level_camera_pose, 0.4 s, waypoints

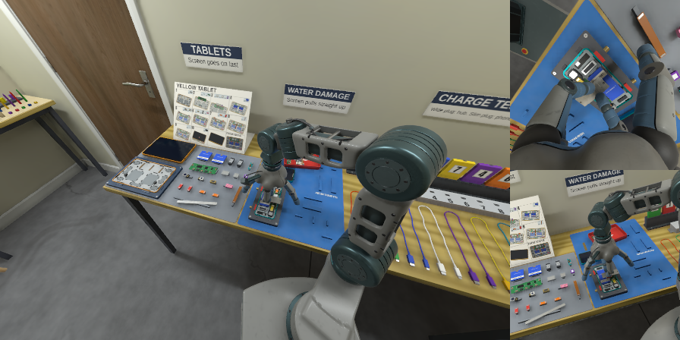R 55 567 418, 1 100 0, 29 0 96, 8, tips 0 -13 158, 98 0 156, 0 14 158, -103 0 153. Base. Camera 631, 0 72 70, 100 0 0
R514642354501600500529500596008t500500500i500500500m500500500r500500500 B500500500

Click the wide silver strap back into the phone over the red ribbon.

R511646355500600500529500596000t500511495m500485492r506500502
